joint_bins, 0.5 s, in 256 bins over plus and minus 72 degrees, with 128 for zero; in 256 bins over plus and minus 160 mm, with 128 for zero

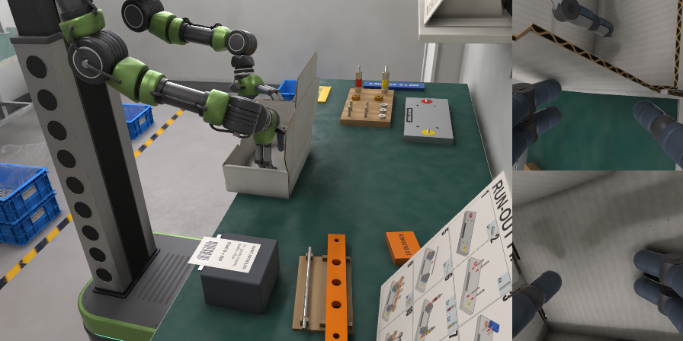R joints -5 5 68 65 -68 82, 496 -40 831, 7 36 -93, -18 -91 -37, 55, tips 0 -37 145, 12 35 146, -12 35 146. L joints -7 -16 99 20 -74 -16, 453 89 887, 69 -45 -57, -63 0 -77, 55, tips 0 37 146, 12 -36 147, -12 -35 147. Torso joints 776. Base. Camera 800 -1048 1417, -29 81 -51, 95 30 -7

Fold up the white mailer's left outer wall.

128 128 128 128 128 128 138 128 128 128 128 128 128 128 128 128 115 130 131 103 125 122 111 128 128 128 128 128 127 128 128 128 128 128 128 128
